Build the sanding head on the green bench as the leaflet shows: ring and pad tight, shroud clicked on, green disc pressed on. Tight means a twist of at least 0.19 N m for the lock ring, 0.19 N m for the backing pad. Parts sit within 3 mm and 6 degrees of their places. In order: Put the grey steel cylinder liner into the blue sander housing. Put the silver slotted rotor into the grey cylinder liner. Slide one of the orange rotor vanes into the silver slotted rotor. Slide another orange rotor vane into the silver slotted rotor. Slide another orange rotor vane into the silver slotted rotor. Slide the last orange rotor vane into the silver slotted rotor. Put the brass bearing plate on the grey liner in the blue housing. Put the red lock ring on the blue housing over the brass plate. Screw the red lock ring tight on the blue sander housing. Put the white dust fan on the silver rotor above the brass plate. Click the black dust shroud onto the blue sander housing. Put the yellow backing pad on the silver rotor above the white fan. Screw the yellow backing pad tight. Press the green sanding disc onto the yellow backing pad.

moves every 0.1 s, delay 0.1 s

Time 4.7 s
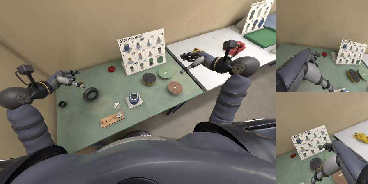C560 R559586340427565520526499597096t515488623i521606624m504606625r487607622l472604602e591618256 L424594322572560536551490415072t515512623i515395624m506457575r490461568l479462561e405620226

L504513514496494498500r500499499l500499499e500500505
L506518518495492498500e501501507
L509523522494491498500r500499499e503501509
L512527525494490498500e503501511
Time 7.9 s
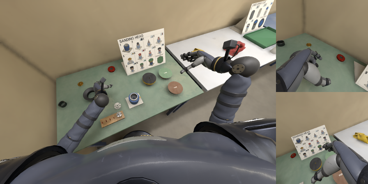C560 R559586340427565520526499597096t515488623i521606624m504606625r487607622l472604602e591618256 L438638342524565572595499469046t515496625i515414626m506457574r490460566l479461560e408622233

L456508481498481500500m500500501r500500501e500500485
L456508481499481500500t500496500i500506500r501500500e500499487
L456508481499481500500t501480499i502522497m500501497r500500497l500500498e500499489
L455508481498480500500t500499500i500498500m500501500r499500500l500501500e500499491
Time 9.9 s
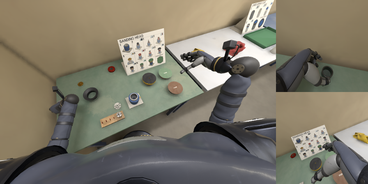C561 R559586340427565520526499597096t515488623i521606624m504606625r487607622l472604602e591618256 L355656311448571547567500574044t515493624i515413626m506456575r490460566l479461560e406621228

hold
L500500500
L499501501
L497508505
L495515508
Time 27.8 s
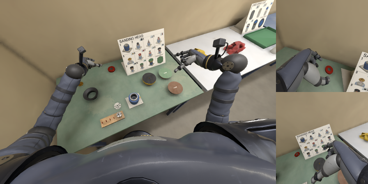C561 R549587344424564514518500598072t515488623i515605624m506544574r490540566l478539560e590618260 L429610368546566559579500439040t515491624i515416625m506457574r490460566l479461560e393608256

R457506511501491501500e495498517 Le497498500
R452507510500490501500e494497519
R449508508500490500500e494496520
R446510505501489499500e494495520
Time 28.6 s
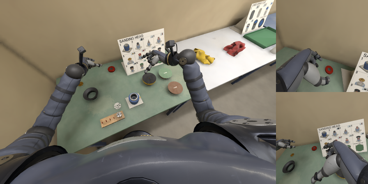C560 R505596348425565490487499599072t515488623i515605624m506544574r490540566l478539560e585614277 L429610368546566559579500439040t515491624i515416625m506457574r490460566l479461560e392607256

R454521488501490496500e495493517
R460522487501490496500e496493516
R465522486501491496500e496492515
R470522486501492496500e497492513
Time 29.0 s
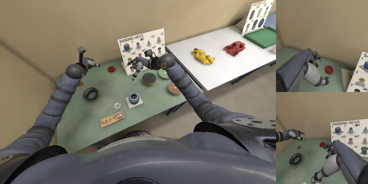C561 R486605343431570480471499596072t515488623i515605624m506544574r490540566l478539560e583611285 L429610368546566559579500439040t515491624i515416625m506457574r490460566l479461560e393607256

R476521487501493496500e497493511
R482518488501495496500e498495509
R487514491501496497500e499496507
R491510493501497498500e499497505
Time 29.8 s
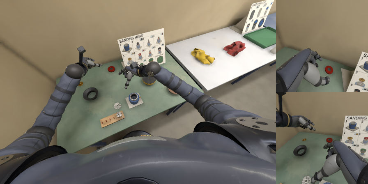C561 R475616336440575473460500591072t515488623i515605624m506544574r490540566l478539560e582607291 L429610368546566559579500439040t515491624i515416625m506457574r490460566l479461560e392607256

hold
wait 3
R502508491500501500500t500505502i500489502
R504517481t500512502i500483502
R505525472500502500500t500511501i500484501
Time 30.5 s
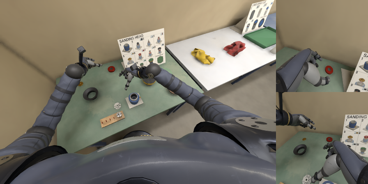C561 R475619333440575474460501592066t515490624i515599625m506544574r490540566l478539560e582608290 L429610368546566559579500439040t515491624i515416625m506457574r490460566l479461560e392607256

R506530466501503499500t500512500i500489500
R507533463501503499500t500509500i500489500
R507534462500503499500t500511500i500488500
R507534462500503500500t500511500i500489500
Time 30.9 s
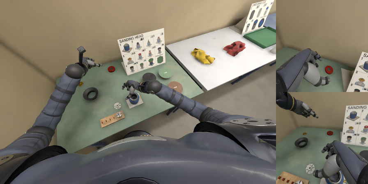C560 R478632319440576477464500593043t515505625i515582626m506544574r490540566l478539560e587614276 L429610368546566559579500439040t515491624i515416625m506457574r490460566l479461560e392607257

R507533463500503500500t500510500i500488500
R506530466500503499500t500509500i500489500
R504527470t500509500i500494500
R500521476500502499500t500510500i500496500
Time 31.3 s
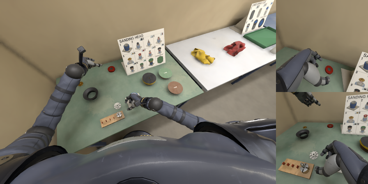C560 R480646304439577480468500595023t515517625i515568626m506544574r490540566l478539560e590618258 L429610368546566559579500439040t515491624i515416625m506457574r490460566l479461560e392607257

R495515483t500501499i500497499
R491509490t501510497i502487496m500500499r500500499l501501499
R490504495t500504500i500499500m500500501r499500500
R493501498t500503501i499503501m500500501r500500501
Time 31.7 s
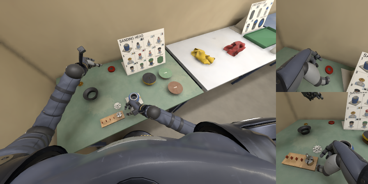C560 R478652297439577480470500595010t516526623i516559624m506544574r490540566l479539559e588621249 L429610368546566559579500439040t515491624i515416625m506457574r490460566l479461560e392607257

Rt499501501m500500501r500500501
hold
Rl500500501
R498500500
R491501498
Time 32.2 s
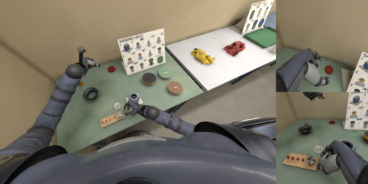C560 R476652297439577480470500595011t515528624i515565625m506544575r490540566l479540560e586621248 L429610368546566559579500439040t515491624i515416625m506457574r490460566l479461560e392607257

R484502495501500500500
R482503493
R482503493e484505498
R485503495
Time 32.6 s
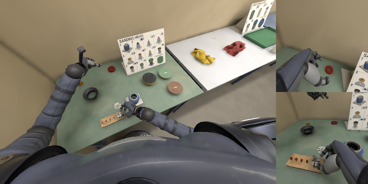C560 R470653295439577481470500595011t515529624i515565625m506544575r490540567l479540560e581624247 L429610368546566559579500439040t515491624i515416625m506457574r490460566l479461560e392607257

R488502497
hold
R498500499
hold
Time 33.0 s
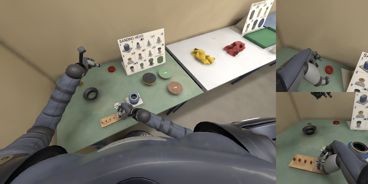C561 R466654294439577481470500595011t515529624i515565625m506544575r490540567l479540560e576625246 L429610368546566559579500439040t515491624i515416625m506457574r490460566l479461560e392607256

hold
Rt500504500i500496500
Ri500495500
R501500500t500504500i500495500
Rt500504500i501495500
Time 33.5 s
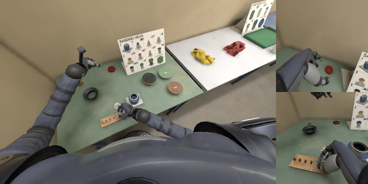C561 R466654294439577481470500595007t515531624i515562626m506544575r490540567l479540560e576625246 L429610368546566559579500439040t515491624i515416625m506457574r490460566l479461560e392607256

Rt500504500i501495500
Rt500504500i501495500
Rt500499500i500494500
Rt500503499i500496499m500500499r500500499l500500499
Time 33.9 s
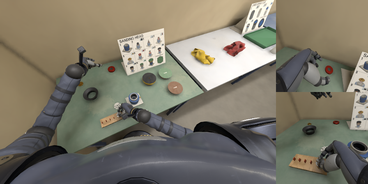C560 R466654294439577481470500595001t515535625i516557626m506544575r490540567l479540560e576625246 L429610368546566559579500439040t515491624i515416625m506457574r490460566l479461560e392607256

R500500500t501508497i501492496m500500497r500500497l500500498
Rt501511496i502490495l500500497
Rt501511497m500500497r500500497
Rt501512497i502489496m500500497r500500497l501501497
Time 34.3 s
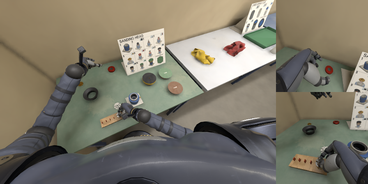C561 R466654294439577481470500595000t515535624i516555626m506544572r490540564l479540558e576625246 L429610368546566559579500439040t515491624i515416625m506457574r490460566l479461560e392607256

Rm500500497r500500497
Ri502488496m500500497r500500497l501501498
Rm500500497r500500497l500500498
hold
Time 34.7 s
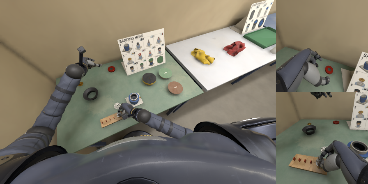C561 R466654294439577481470500595000t515536624i516556626m506544568r490540560l479541554e576625246 L429610368546566559579500439040t515491624i515416625m506457574r490460566l479461560e392607256

Rm500500497r500501497l500500498
hold
Rm500500497l500501498
hold
Rm500501498r500501499
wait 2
R500488500r499501499
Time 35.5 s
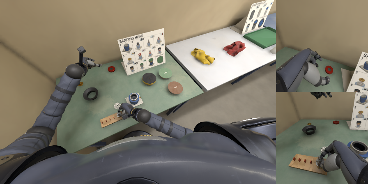C561 R466654294439577481470500595000t515536624i516556626m506545563r490542557l478542551e576625246 L429610368546566559579500439040t515491624i515416625m506457574r490460566l479461560e392607256

R500476500
R500468500
R501466501
R504469506
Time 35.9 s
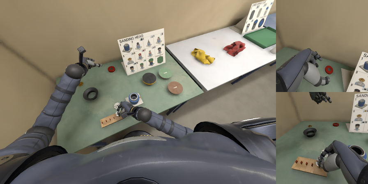C561 R466645294439577481470500595000t515536624i516556626m506545563r490542556l478542551e575626247 L429610368546566559579500439040t515491624i515416625m506457574r490460566l479461560e392607256

R508474513
R516482526e512493526
R523488536e521489530
R529491539e526486527
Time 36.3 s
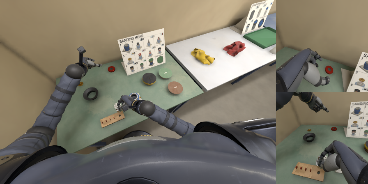C560 R470634300439577481470500595000t515536624i516556626m506545563r490542556l478542551e577624255 L429610368546566559579500439040t515491624i515416625m506457574r490460566l479461560e393607257

R533492537499501501500e529483523
R536492534
R537492530
R536492526
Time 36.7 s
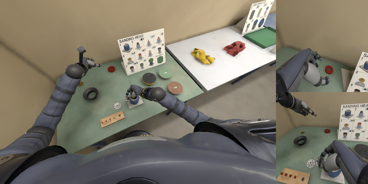C561 R484631316439577481471500596000t515536624i516556626m506545563r490542556l478542551e589617265 L429610368546566559579500439040t515491624i515416625m506457574r490460566l479461560e392607256

R534493522
R528497516500501500500
R520502511
R510507505
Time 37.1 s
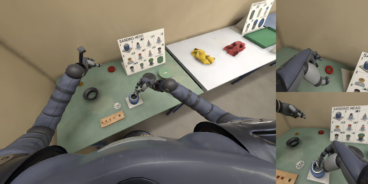C561 R498628325438577481471500596000t514536624i516556626m506545563r490542556l478542551e602608267 L429610368546566559579500439040t515491624i515416625m506457574r490460566l479461560e392607256

R503508501
R500506499
hold
hold
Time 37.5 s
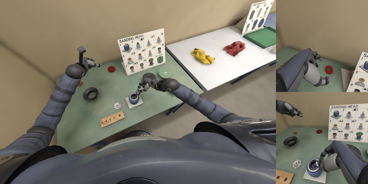C561 R501631327439577482471500596000t514536624i516556626m506545563r490542556l478542551e604607267 L429610368546566559579500439040t515491624i515416625m506457574r490460566l479461560e392607256

hold
R493501498499499500500
R486503496498499499500
R483504495498499499500
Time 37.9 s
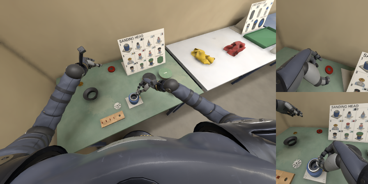C560 R500632326439577481471501596000t514536624i516556626m506545563r490542556l478542551e602608267 L429610368546566559579500439040t515491624i515416625m506457574r490460566l479461560e392607256

R484504495498499500500
R488503496498499500500
R493503497t503511497r500501500
R497506499500499500500
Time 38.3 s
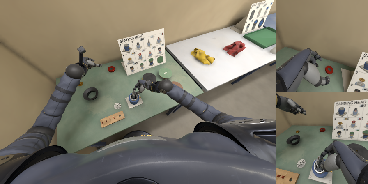C561 R493634324440576477469504595000t514536624i516556626m506545563r490542556l478542551e597611269 L429610368546566559579500439040t515491624i515416625m506457574r490460566l479461560e393607256

R499510499
R500512499
R500512500
R500510500
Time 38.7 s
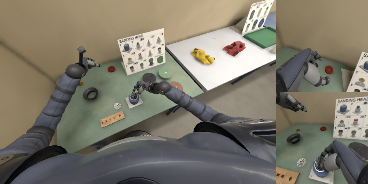C561 R492638324440576477469504595000t515536624i516556626m506545563r490543556l478542551e596612268 L429610368546566559579500439040t515491624i515416625m506457574r490460566l479461560e392607256

R500509500
R500505500
hold
hold
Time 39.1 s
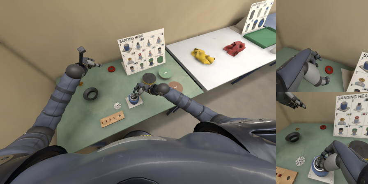C561 R492642324440576477468504595000t515536624i516556626m506545563r490543556l478542551e596613267 L429610368546566559579500439040t515491624i515416625m506457574r490460566l479461560e392607256

R501500500500499500500
R501502501500497500500
R501504501
R500505500500499500500
